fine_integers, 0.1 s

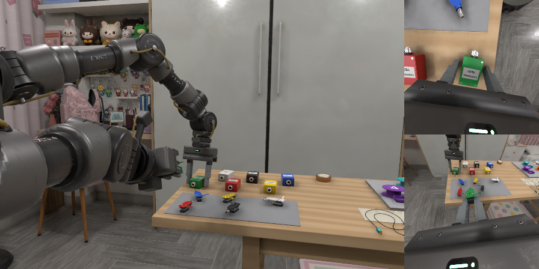R 453 275 160, 17 91 -37, 96 -6 28, 13. L 407 685 18, -4 -22 -97, -98 20 0, 56. Camera 674 -374 348, -23 96 -15, 97 23 0
45259,27522,16010,-14629,-16601,-12849,1304,40692,68484,1799,18712,-22917,2169,5604

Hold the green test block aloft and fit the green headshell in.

45246,27501,16026,-14626,-16593,-12858,0,40704,68497,1768,18744,-22945,2056,1604
